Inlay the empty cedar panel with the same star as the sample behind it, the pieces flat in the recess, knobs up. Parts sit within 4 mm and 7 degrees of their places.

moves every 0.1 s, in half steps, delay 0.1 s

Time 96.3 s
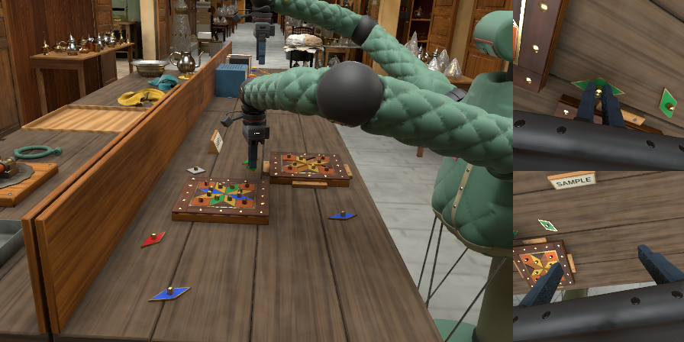C520 R509545655500600500494500600110e615518719 L507607570500600500487500599011e551529453

L571468510500534500500
L579482510500534500500
L580492509500534500500e498502501
L580496509502534499500e498502504
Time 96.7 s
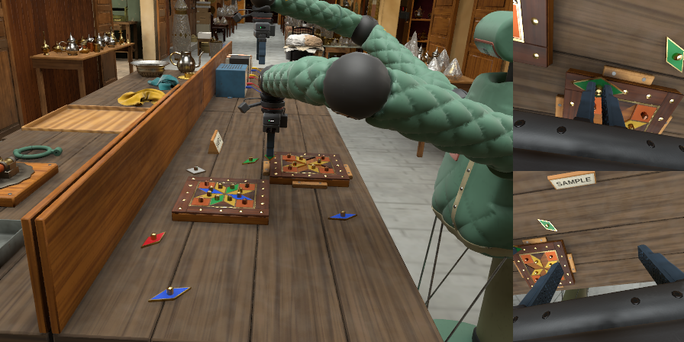C520 R509545655500600500494500600110e615518719 L522602573499600500512500599011e552527451

L580502511502534499500e496506508
L577508511500532500500e493512510
L566518509499526498500e489518513
L548526505499520498500e488522511
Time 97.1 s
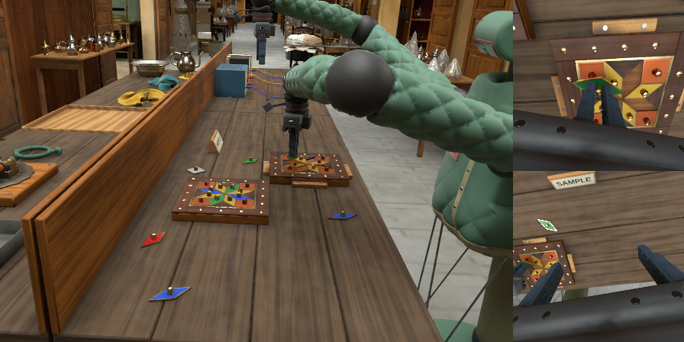C520 R509545655500600500494500600110e615518719 L540604576500600500538500592011e552527452

L526526501e490520510
L509520499
L503512498502500499500
L502504499
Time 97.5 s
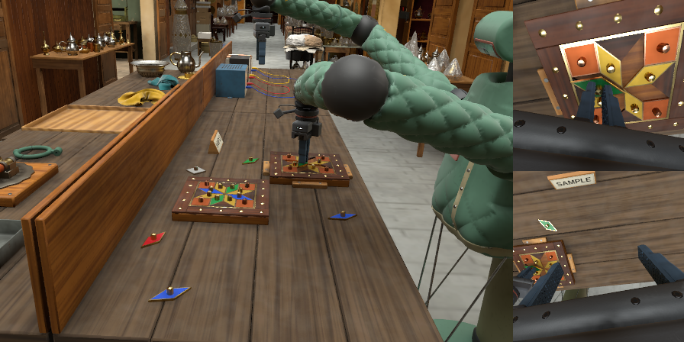C520 R509545655500600500494500600110e614518719 L543609576500600500542500591011e551530452

hold
hold
L503502498
L503506498
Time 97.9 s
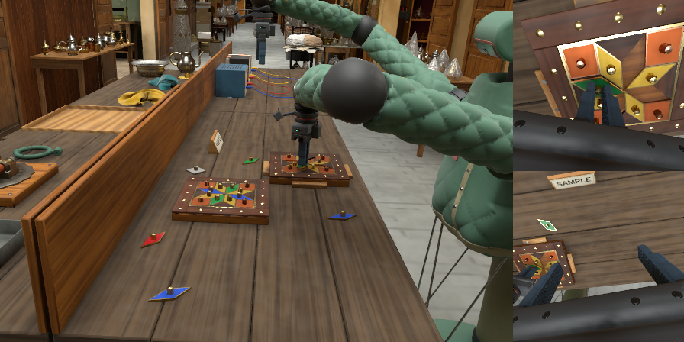C520 R509545655500600500494500600110e615518719 L543610576500600500542500591011e551530452

L503508498
L502508499
L502506499
hold
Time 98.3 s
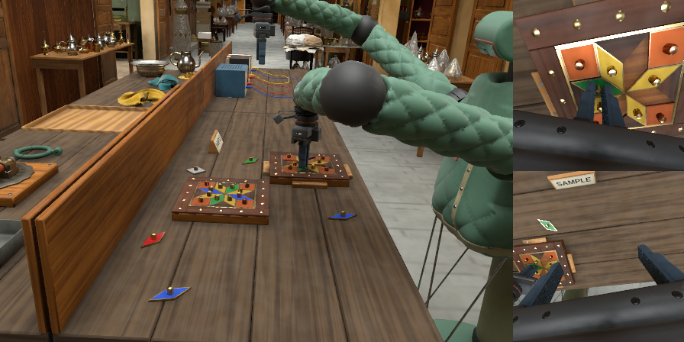C520 R509545655500600500494500600110e615518719 L543612576501600500542500591011e550532452

hold
L503496498500500500511
hold
hold
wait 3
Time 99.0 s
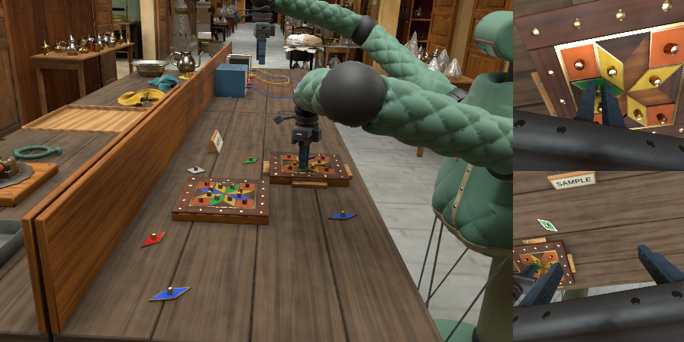C520 R509545655500600500494500600110e615518719 L543612576501600500542500591019e550532452

hold
L500498497
hold
L502498499
hold
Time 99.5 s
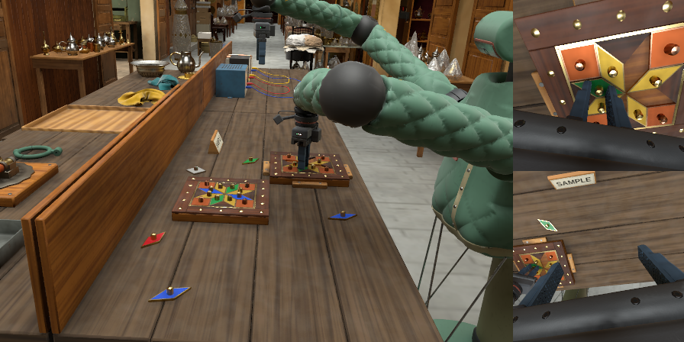C520 R509545655500600500494500600110e615518719 L543612576501600500542500591022e550532452

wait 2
L502486499
L500472500
L489458508501502502500
L474450519501506502500e498488524
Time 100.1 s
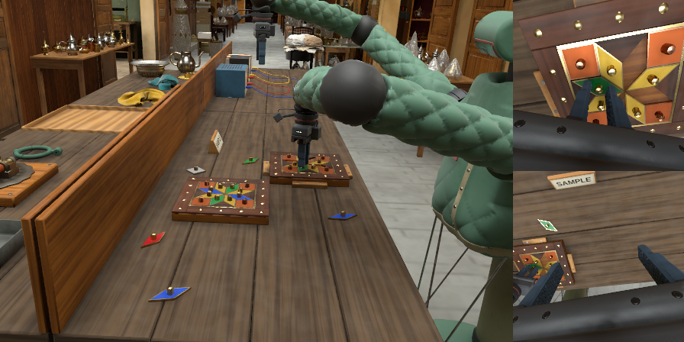C520 R509545655500600500494500600110e615518719 L543609576500600500543500591022e551530452

L453460537500512500500e490496544
L435476550500516500500
L425488557500516500500
L424494555500518500500
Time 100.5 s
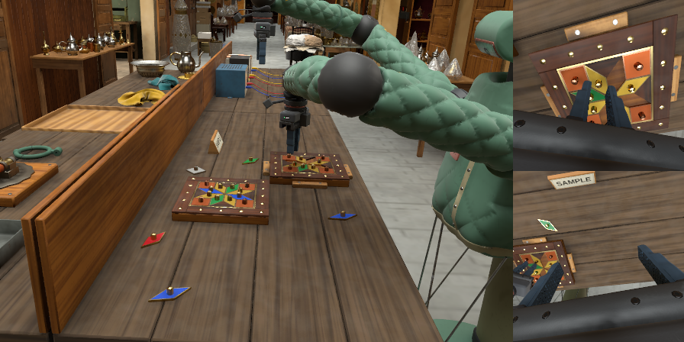C520 R509545655500600500494500600110e614518719 L531602585500600500551500586022e548530463

L423498558501518502500
L425500557500518503500e482530577
L428508554500518503500e484530581
L432516549501516502500e485536575
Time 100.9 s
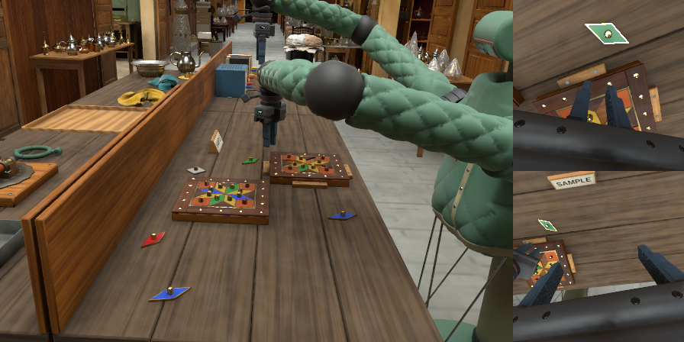C520 R509545655500600500494500600110e615518719 L514602598501600500562500578022e545535478

L448530538501514502500
L471538521501510502500
L489532508
L497520500
